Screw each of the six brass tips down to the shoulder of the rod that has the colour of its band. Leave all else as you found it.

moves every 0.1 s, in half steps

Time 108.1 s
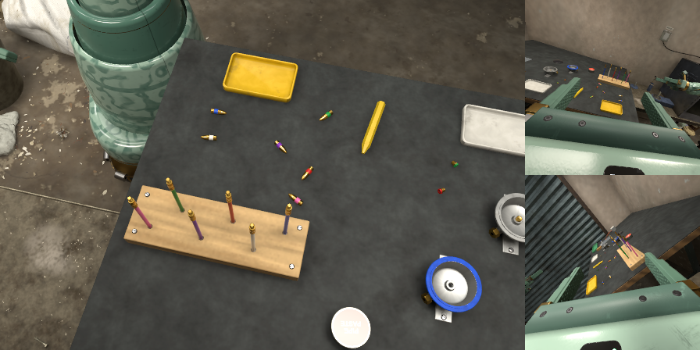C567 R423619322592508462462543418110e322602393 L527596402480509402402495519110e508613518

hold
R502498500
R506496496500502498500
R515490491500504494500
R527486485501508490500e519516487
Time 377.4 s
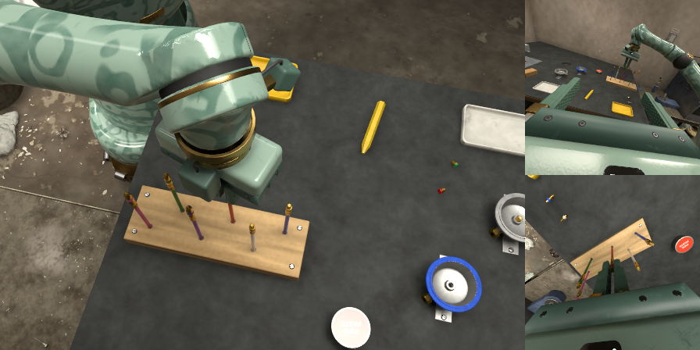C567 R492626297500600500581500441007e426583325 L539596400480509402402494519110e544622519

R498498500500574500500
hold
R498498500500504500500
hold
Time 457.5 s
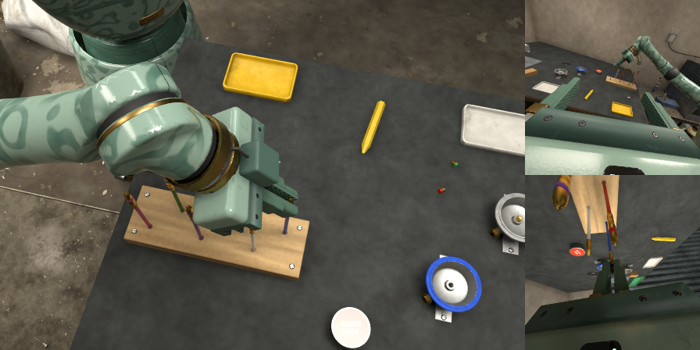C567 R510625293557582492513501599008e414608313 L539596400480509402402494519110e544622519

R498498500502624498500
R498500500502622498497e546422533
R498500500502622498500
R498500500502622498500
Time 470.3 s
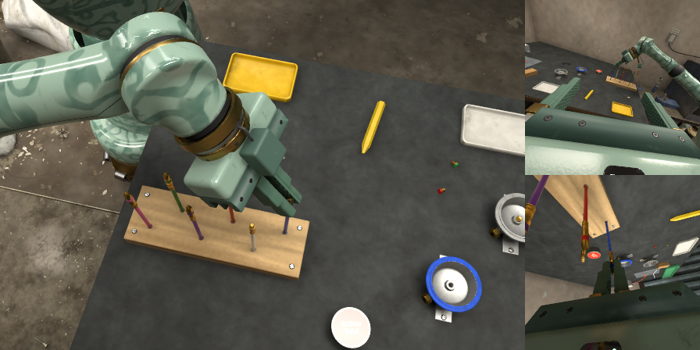C567 R510626292550581469551501586007e413599314 L539596400480509402402494519110e544622519

R498500502502622498500
R498500502504622498500
R498500502502614498500
R498500502500604498500
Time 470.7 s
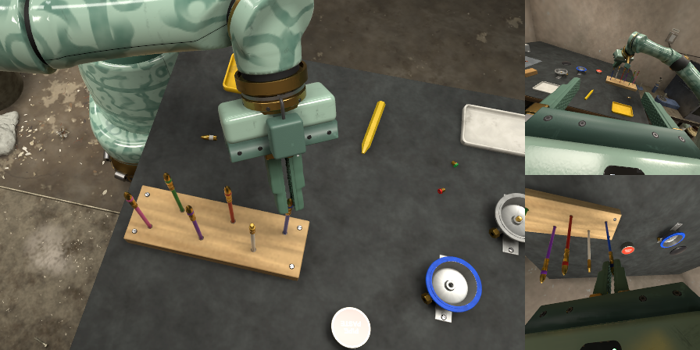C567 R510626292508581442599501515007e433587327 L539596400480509402402494519110e544622519

R498500502500590498500
R498500504500558498500
R500500504500524498500
hold
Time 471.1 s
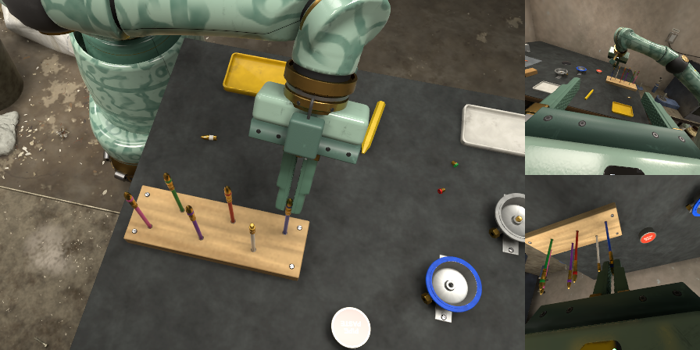C567 R510626292483581444596501472007e448588339 L540597400480509402402494519110e544622519

R498500502
R498500502500494500507
R500500502500466500500
R500498502500430500500
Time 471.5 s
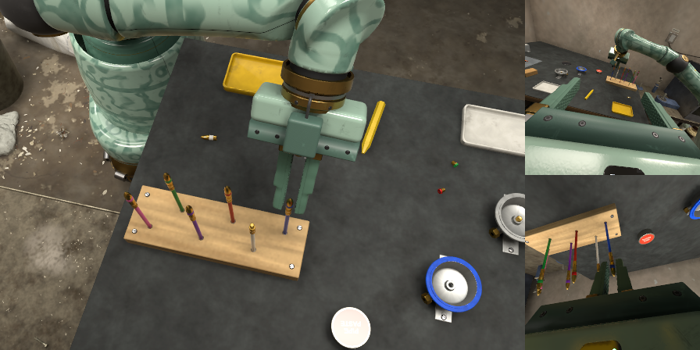C567 R510626292488581442598501480014e445587336 L539596400480509402402494519110e543622520

R498498500502408500500
R500498500502392500500
R502500502500380500500e384550423
R500498502500376500500
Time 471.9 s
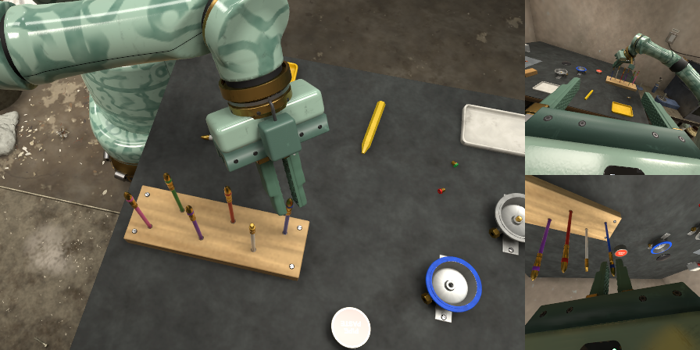C567 R510626292529581450586500551014e422591319 L539596400480509402402494519110e543622520

R500496502500374500500
R500498500498378500500
R500500498498380500500
R500500500500384500500
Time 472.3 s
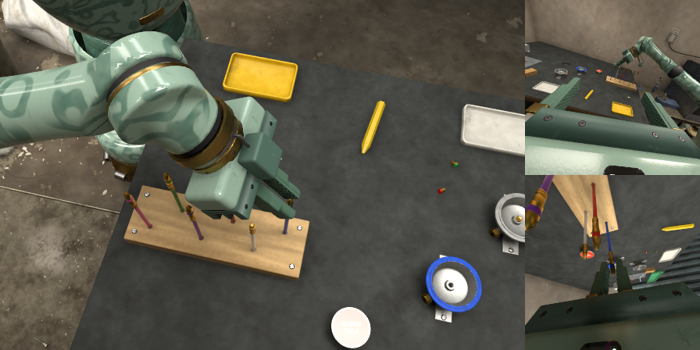C567 R510626292557582491515501599014e412605313 L539596400480509402402494519110e543622520

R500500502500392500500
R500500504500426498500
hold
hold
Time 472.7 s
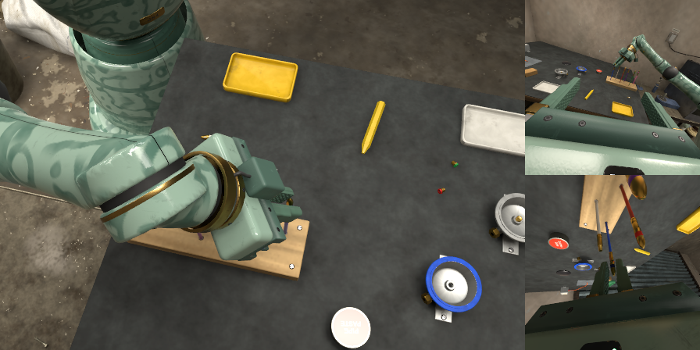C567 R510626293554581522462500593014e422607315 L539596400480509402402494519110e544622519

R500498500498500500500
hold
hold
R498498500500544500495
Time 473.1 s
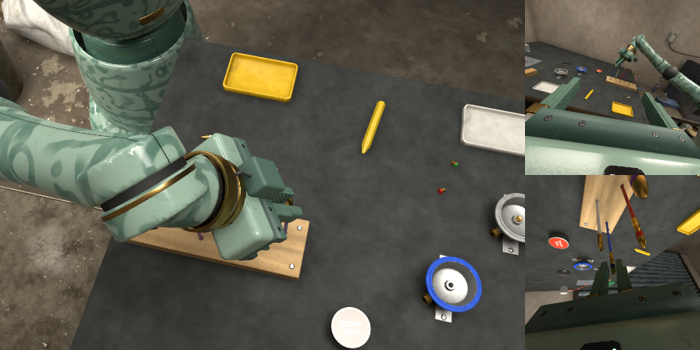C567 R510626293554581522462500593014e422607315 L539596400480509402402494519110e543622520

R498496500502588500500
R496496500502610498497
R498498500502614498500e470450502
R498498502502618498497
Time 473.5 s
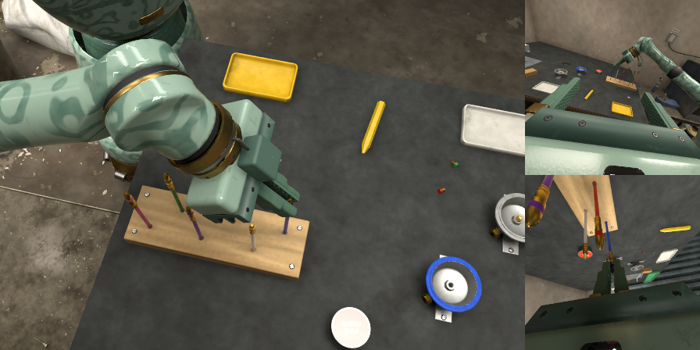C567 R510626292555581481532500595007e412602313 L539596400480509402402494519110e543622520

R498498502502620498500
R498500502502622498500
R496500502502624498500
R496500502502618498500
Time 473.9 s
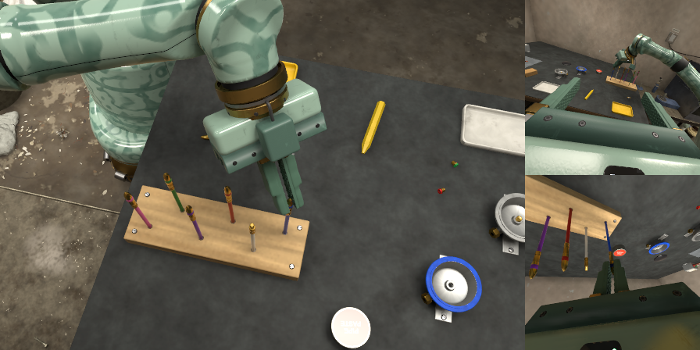C567 R510626292520581445594500535007e426588323 L539596400480509402402494519110e544622520

R496500502500604498500
R498500502500590498500 L498498502
R498500502500556498500
R498500502500522498500
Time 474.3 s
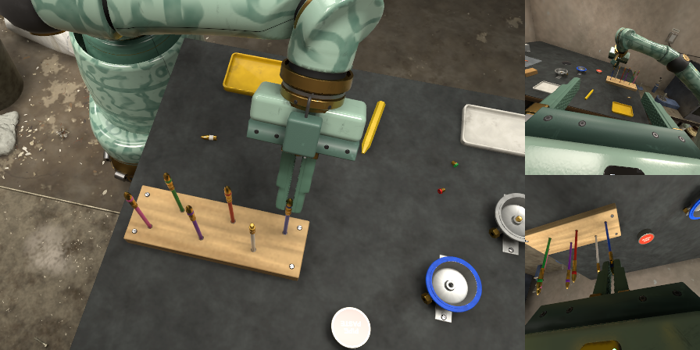C567 R510626292484581443596500473007e447587338 L540597400480509402402494519110e543622519

hold
L498498500
hold
R498500502500492500507
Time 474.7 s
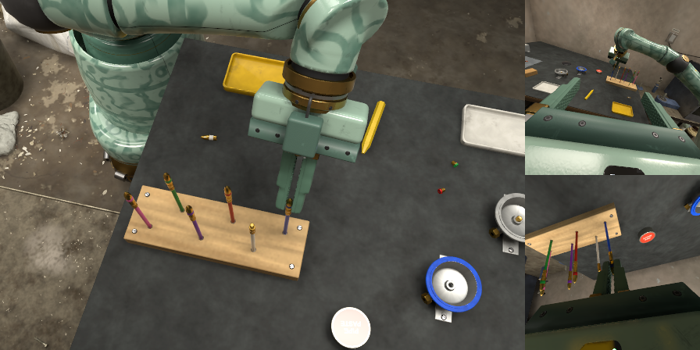C567 R510626292484581443596499472010e448588338 L539596400480509402402494519110e544622519

R498500500500462502500 L498498502
R498498500500426502500
R498498502500402500500e384496419
R500498502502388500500
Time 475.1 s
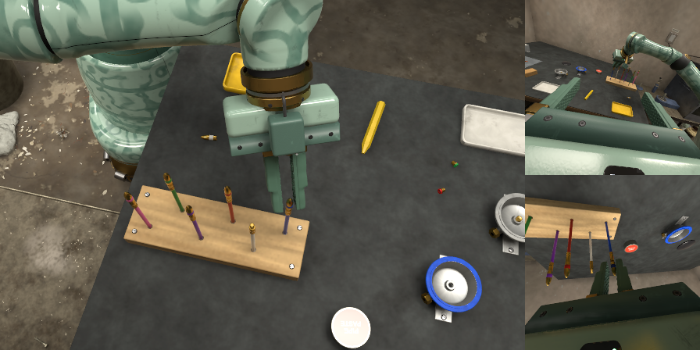C567 R510626292515581443597500526014e432586327 L539596400480509402402494519110e543622519

R502498502502380500500
R502498500500376500500
R500498500498376500500
R500498500498380500500
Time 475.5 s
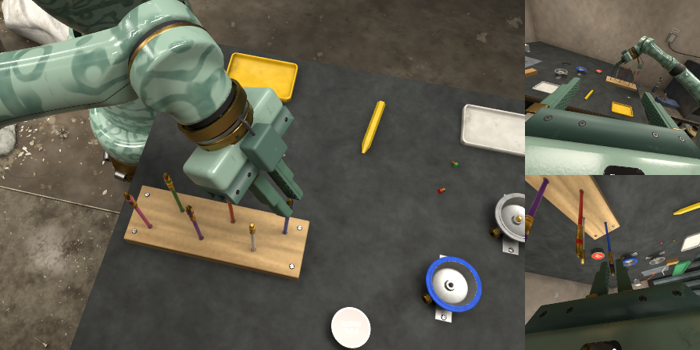C567 R510626293553581475542501591014e413598314 L539596400480509402402494519110e544622519

R500500500500380500500
R500500500500384500500
R500500502500396498500
R500500504500436498500 L500500502
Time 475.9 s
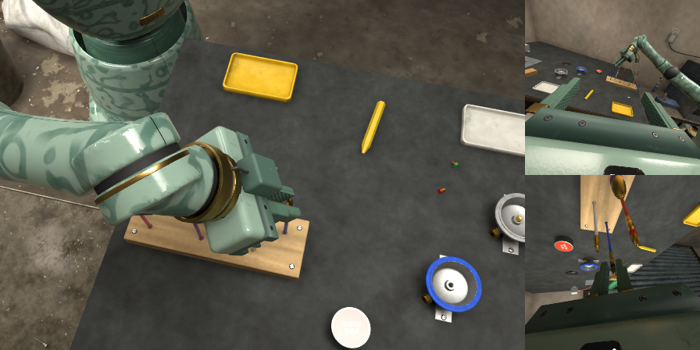C567 R510625293555581520466499594014e419607314 L539596400481509402402494519110e544622519

hold
hold
R498498502498500500500
hold
